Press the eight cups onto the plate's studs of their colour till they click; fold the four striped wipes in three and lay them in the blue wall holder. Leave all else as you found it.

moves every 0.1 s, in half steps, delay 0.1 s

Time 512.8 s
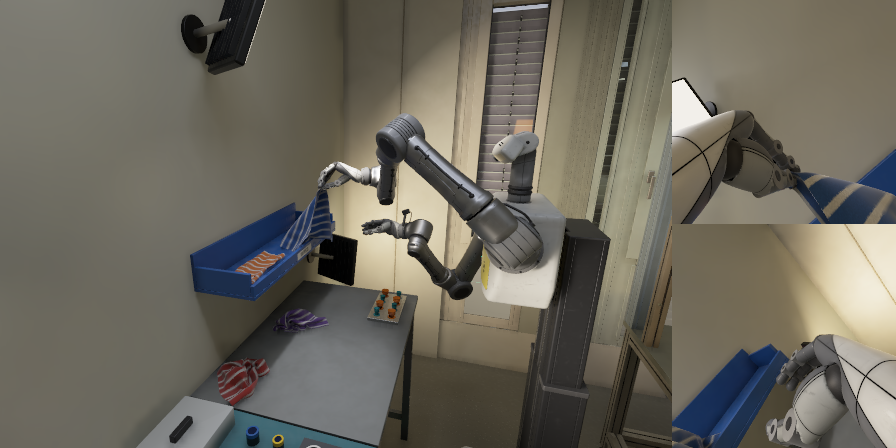C516 R528612615402520501501500600045t514520634i524581636m507582635r488582631e625671610 L487562586418556488557579480000t518455635i528447635m507447636r489448632e544515506

R505512509500498500500 L551524477499506498500t503476490e506490492
R505512509500498500500 L549524475500508500500t503476490e501496491
R505512509501498502500 L547524476500508500500t503476490e497496492
R505512509501498502500 L549526475500508500500t503476490e498498494
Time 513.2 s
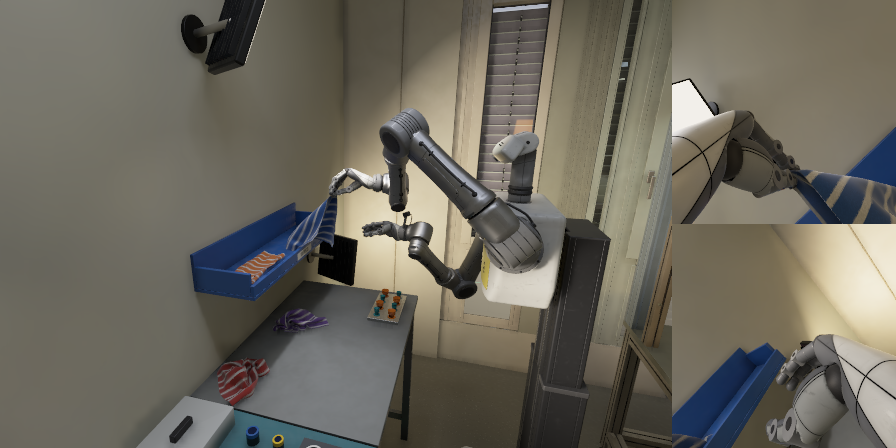C516 R529616618402520500500500600045t514520634i524581636m507582635r488582631e631672613 L497568582418556493556579477000t518455635i528447635m507447636r489448632e546512504

R507512508 L549528477499508498500t503476490e497500499
R507512508501498502500 L547532478499508498500t503476490e496504501
R507512508 L542536480500508500500t503476490e495508504
R505512509499498503500 L537540479500508500500t503476490e492514507
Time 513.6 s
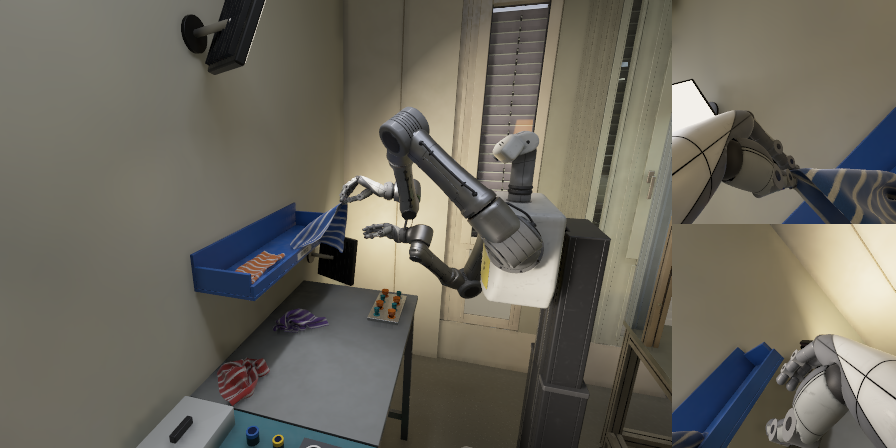C516 R530618620402519498498500600045t514520634i524581636m507582635r488582631e637672614 L507574578418557499555579473000t518455635i528447635m507447636r489448632e546511503

R505510509 L534540480500508500500t503476490e491516509
R504510507500498500500 L528538482500506500500t503476490e491516511
R504508505 L522532484500506500500t503476490e491516511
R503506503 L515524489t503476490
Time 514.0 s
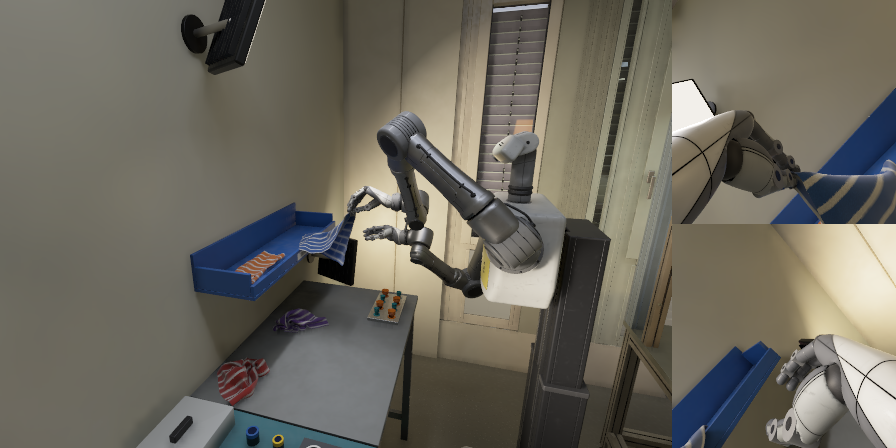C516 R531621623402518497497500600045t514520634i524581636m507582635r488582631e641672615 L513582575417556503553579470000t518455635i528447635m507447636r489448632e545514505

L509514491499502498500t503476490
L506506494t503476490
R501498497 L503500495t503476490
Lt503476490
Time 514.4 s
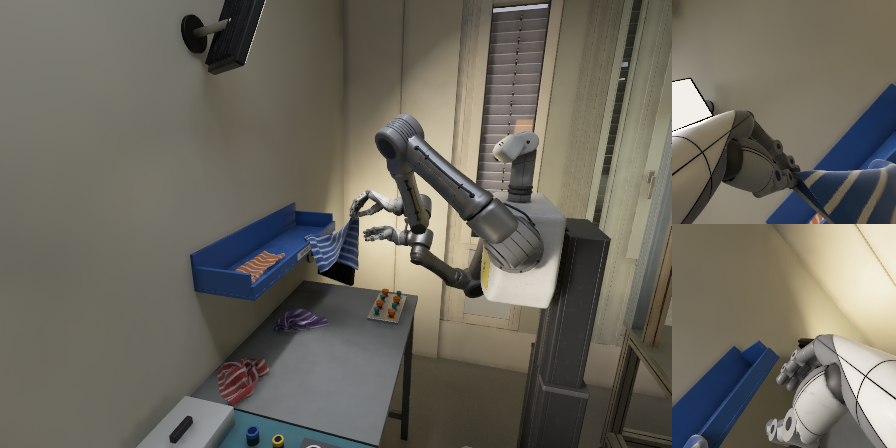C516 R531622623402518497497500600045t514520634i524581636m507582635r488582631e643672615 L515585574418557504553579469000t518455635i528447635m507447636r489448632e544516505

Lt503476490
Lt503476490
Lt503476490
Lt503476490
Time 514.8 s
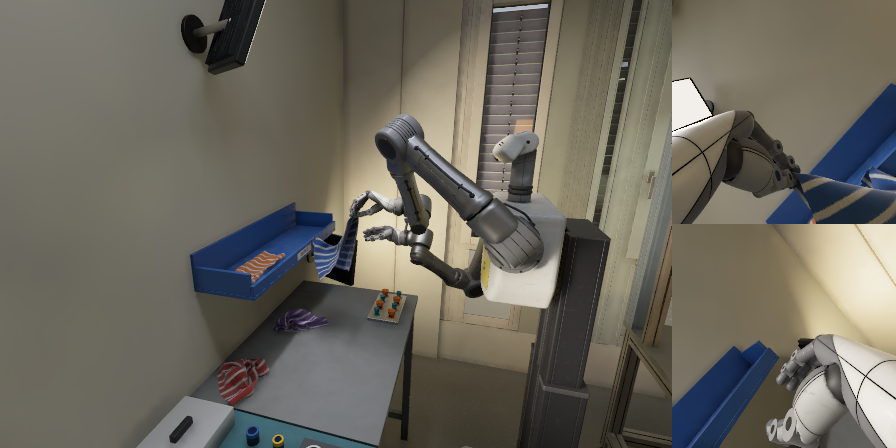C516 R531622623402518497497500600045t514520634i524581636m507582635r488582631e643672615 L515585574418557504553579469000t518455635i528447635m507447636r489448632e544516506

R501496496 Lt503476490
Lt503476490
Lt503476490
Lt503476490
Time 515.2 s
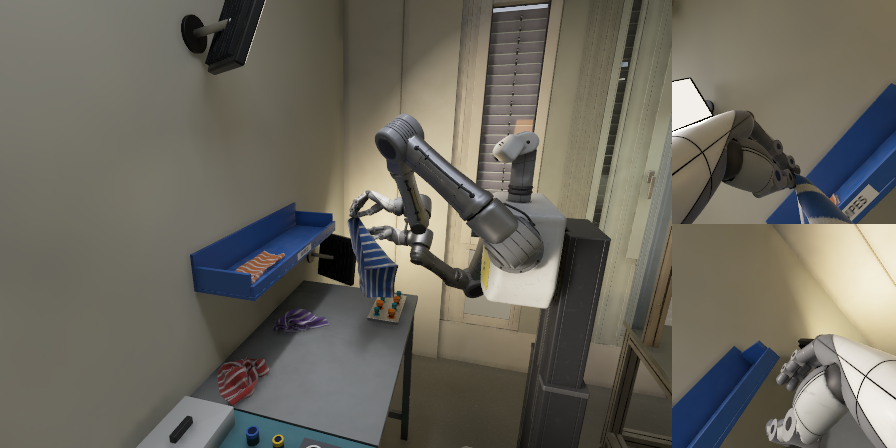C516 R531622623402518497497500600045t514520634i524581636m507582635r488582631e643672615 L515585574418557504553579469000t518455635i528447635m507447636r489448632e544516506

Lt503476490
Lt503476490
Lt503476490
Lt503476490
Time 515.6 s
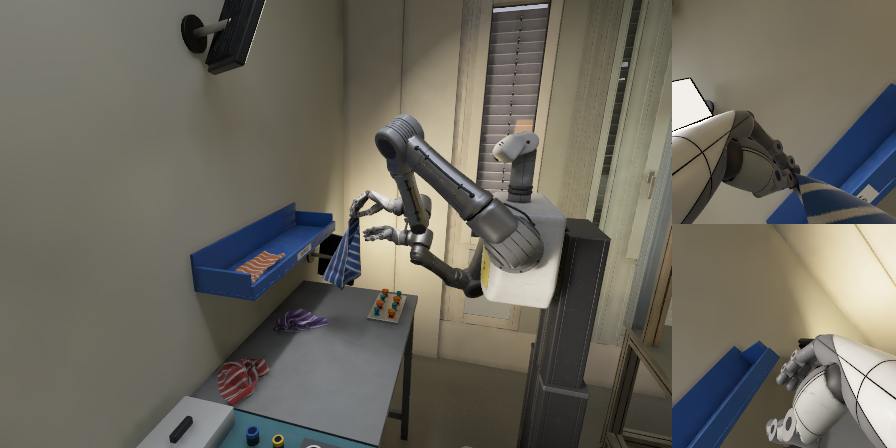C516 R531622623402518497497500600045t514520634i524581636m507582635r488582631e643672615 L515585574418557504553579469000t518455635i528447635m507447636r489448632e544516506

Lt503476490
Lt503476490
Lt503476490
Lt503476490
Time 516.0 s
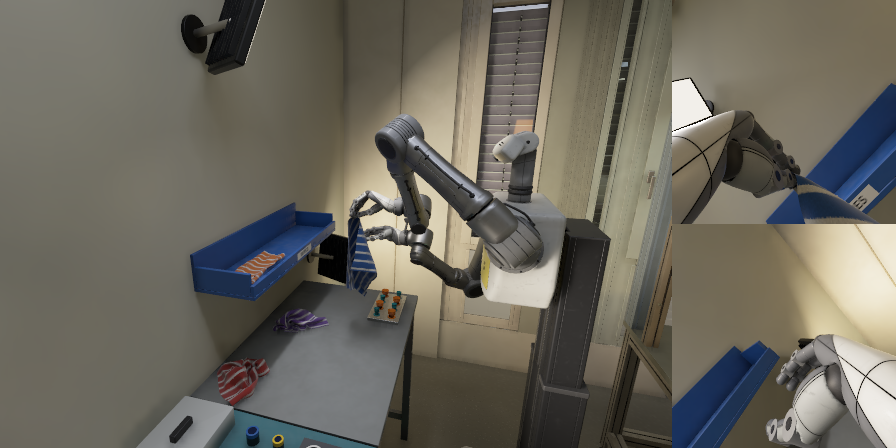C516 R531622623402518497497500600045t514520634i524581636m507582635r488582631e643672615 L515585574418557504553579469000t518455635i528447635m507447636r489448632e544516506

Lt503476490
Lt503476490
Lt503476490
Lt503476490
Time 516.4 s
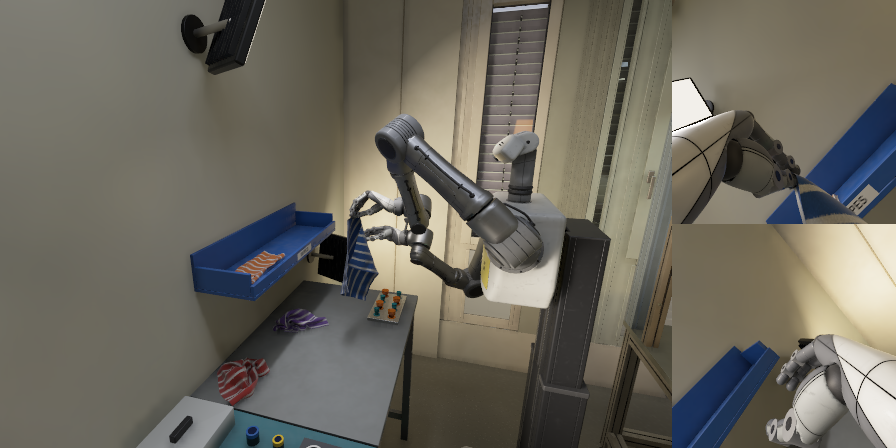C516 R531622623402518497497500600045t514520634i524581636m507582635r488582631e643672615 L515585574418557504553579469000t518455635i528447635m507447636r489448632e544516506

Lt503476490
Lt503476490
Lt503476490
Lt503476490
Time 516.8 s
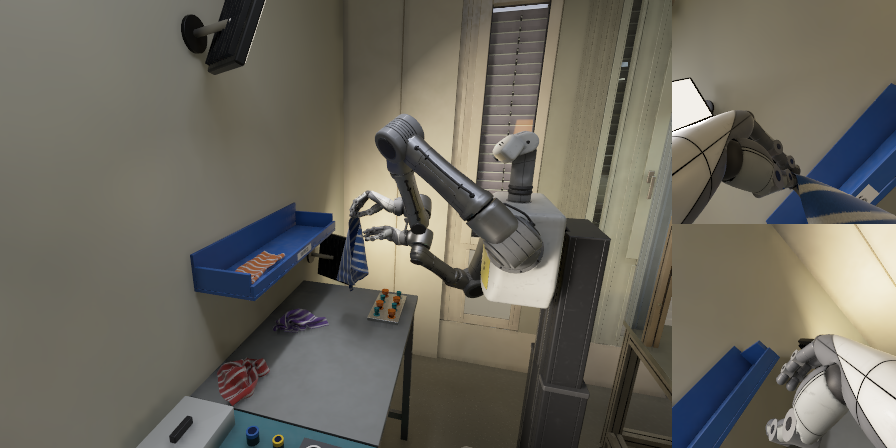C516 R531622623402518497497500600045t514520634i524581636m507582635r488582631e643672615 L515585574418557504553579469000t518455635i528447635m507447636r489448632e544516506

Lt503476490
Lt503476490
Lt503476490
Lt503476490
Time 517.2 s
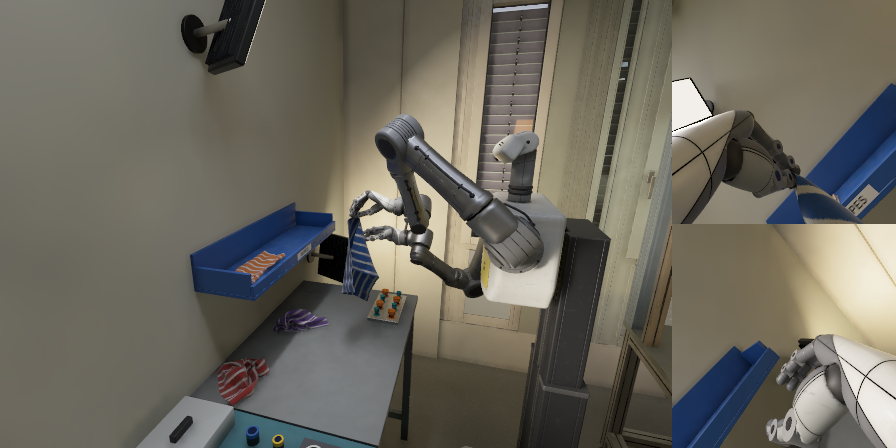C516 R531622623402518497497500600045t514520634i524581636m507582635r488582631e643672615 L515585574418557504553579469000t518455635i528447635m507447636r489448632e544516506

Lt503476490
Lt503476490
Lt503476490
Lt503476490
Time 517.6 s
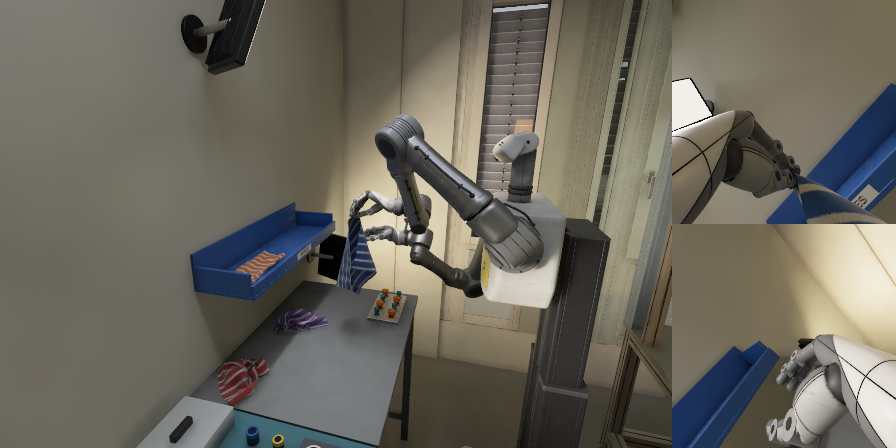C516 R531622623402518497497500600045t514520634i524581636m507582635r488582631e643672615 L515585574418557504553579469000t518455635i528447635m507447636r489448632e544516506

Lt503476490
Lt503476490
Lt503476490
Lt503476490
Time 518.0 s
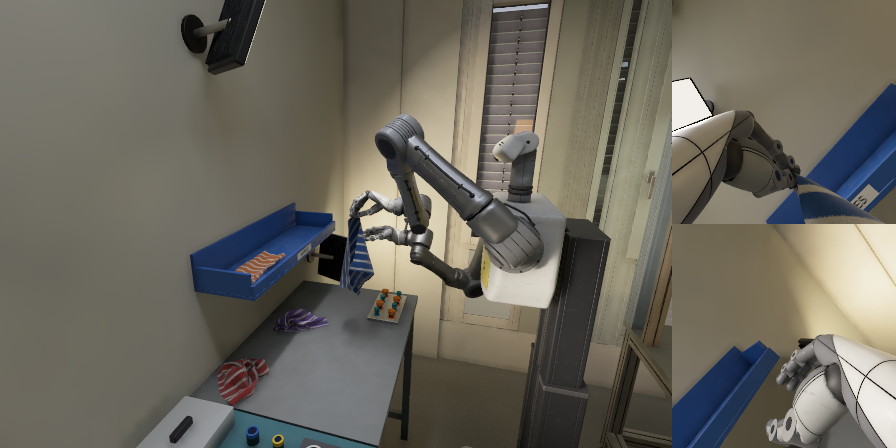C516 R531622623402518497497500600045t514520634i524581636m507582635r488582631e643672615 L515585574418557504553579469000t518455635i528447635m507447636r489448632e544516506

Lt503476490
Lt503476490
Lt503476490
Lt503476490
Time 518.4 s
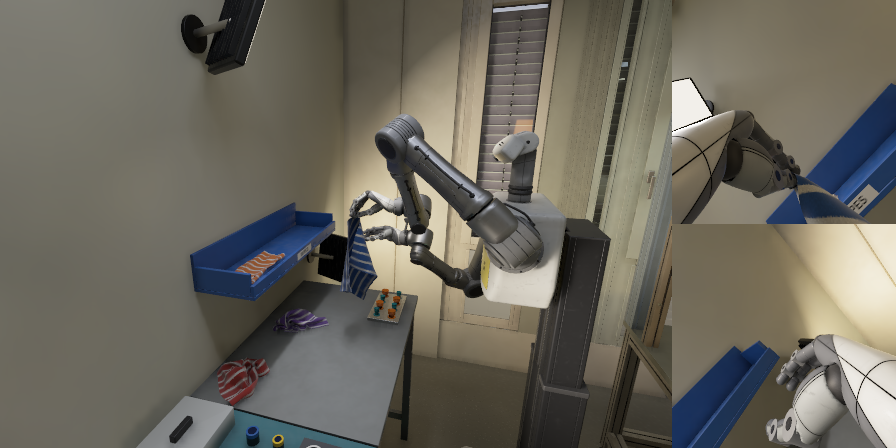C516 R531622623402518497497500600045t514520634i524581636m507582635r488582631e643672615 L515585574418557504553579469000t518455635i528447635m507447636r489448632e544516506

Lt503476490
Lt503476490
Lt503476490
Lt503476490
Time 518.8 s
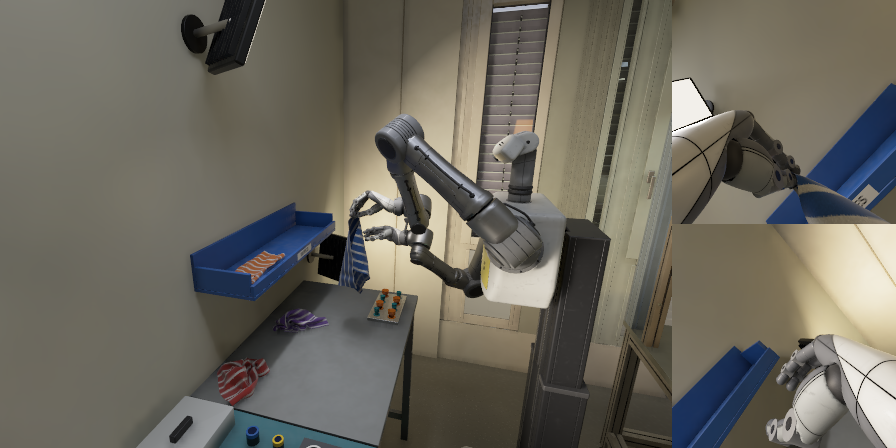C516 R531622623402518497497500600045t514520634i524581636m507582635r488582631e643672615 L515585574418557504553579469000t518455635i528447635m507447636r489448632e544516506

Lt503476490
Lt503476490
Lt503476490
Lt503476490
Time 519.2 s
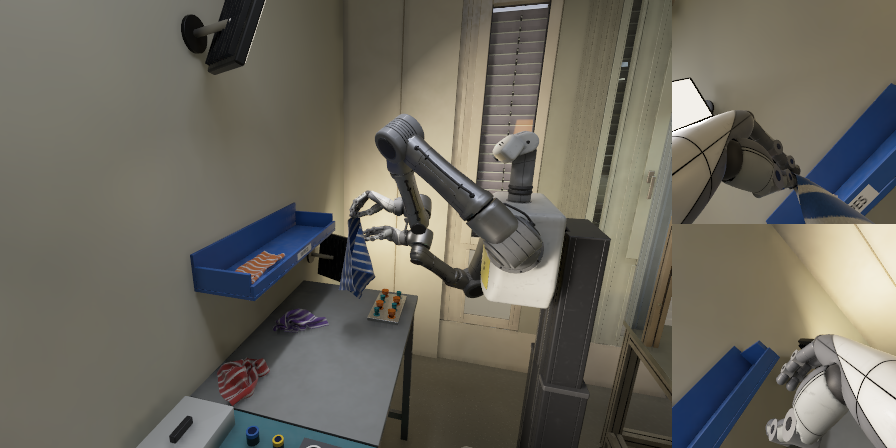C516 R531622623402518497497500600045t514520634i524581636m507582635r488582631e643672615 L515585574418557504553579469000t518455635i528447635m507447636r489448632e544516506

Lt503476490
Lt503476490
Lt503476490
Lt503476490
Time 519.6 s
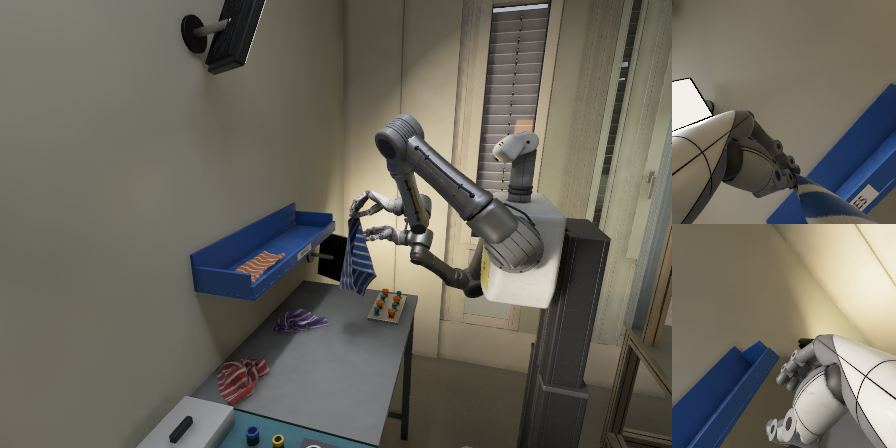C516 R531622623402518497497500600045t514520634i524581636m507582635r488582631e643672615 L515585574418557504553579469000t518455635i528447635m507447636r489448632e544516506

Lt503476490
Lt503476490
Lt503476490
Lt503476490
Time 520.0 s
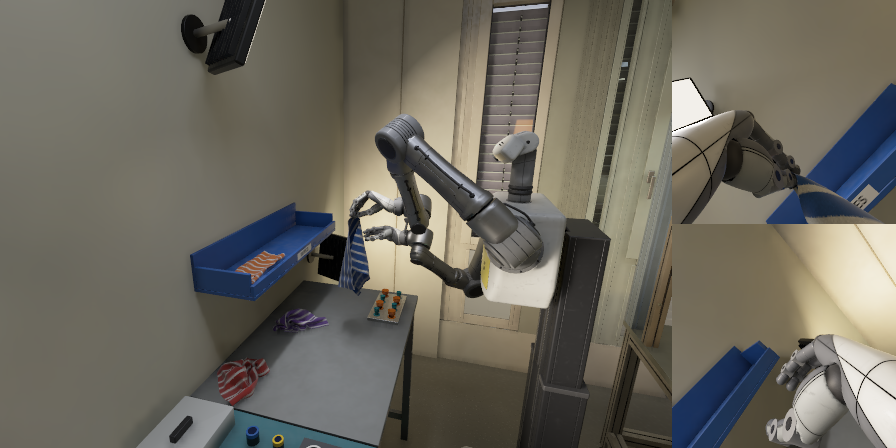C516 R531622623402518497497500600045t514520634i524581636m507582635r488582631e643672615 L515585574418557504553579469000t518455635i528447635m507447636r489448632e544516506

Lt503476490
Lt503476490
Lt503476490
Lt503476490
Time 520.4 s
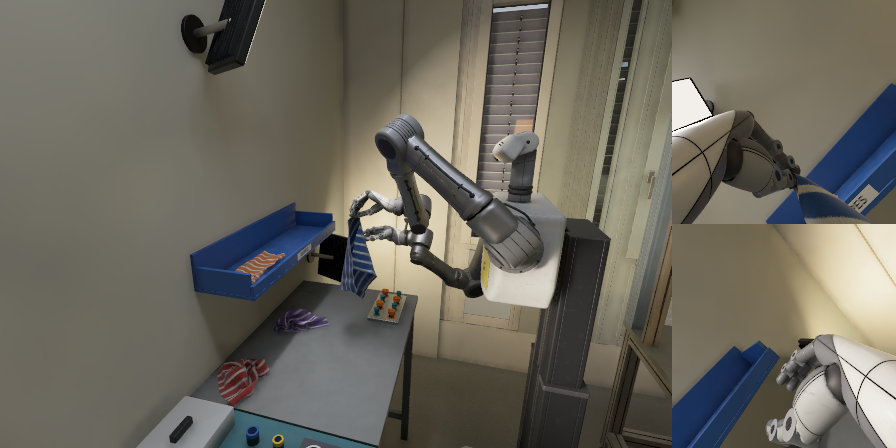C516 R531622623402518497497500600045t514520634i524581636m507582635r488582631e643672615 L515585574418557504553579469000t518455635i528447635m507447636r489448632e544516506

Lt503476490
Lt503476490
Lt503476490
Lt503476490
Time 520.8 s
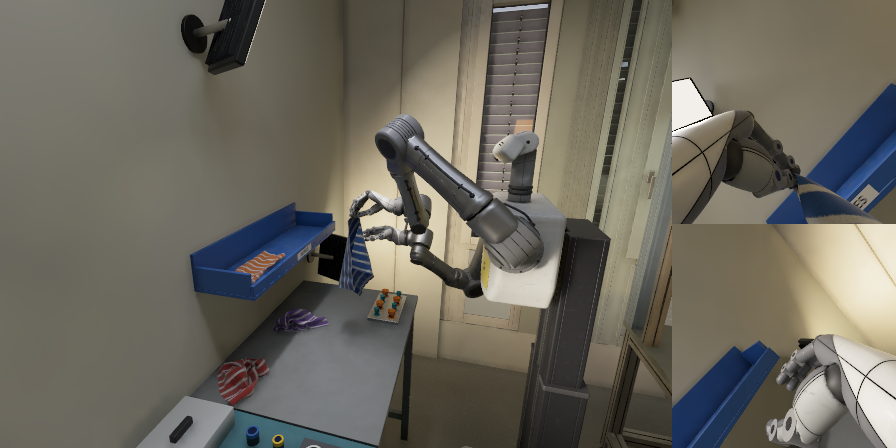C516 R531622623402518497497500600045t514520634i524581636m507582635r488582631e643672615 L515585574418557504553579469000t518455635i528447635m507447636r489448632e544516506

Lt503476490
Lt503476490
Lt503476490
Lt503476490
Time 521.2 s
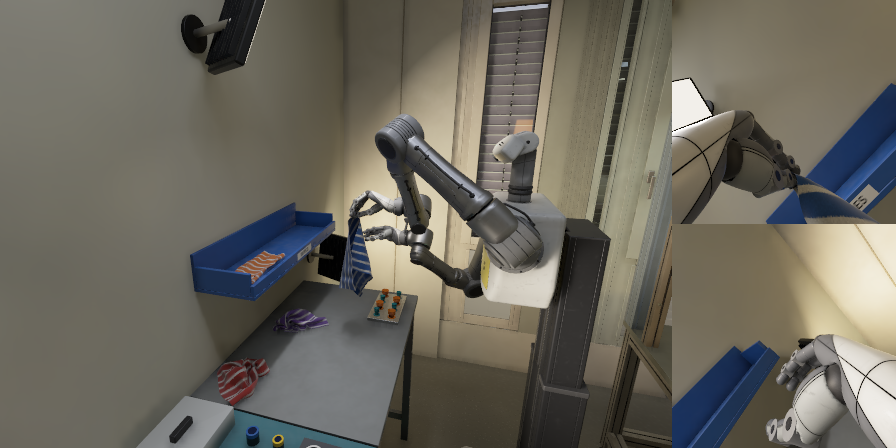C516 R531622623402518497497500600045t514520634i524581636m507582635r488582631e643672615 L515585574418557504553579469000t518455635i528447635m507447636r489448632e544516506

Lt503476490
Lt503476490
Lt503476490
Lt503476490
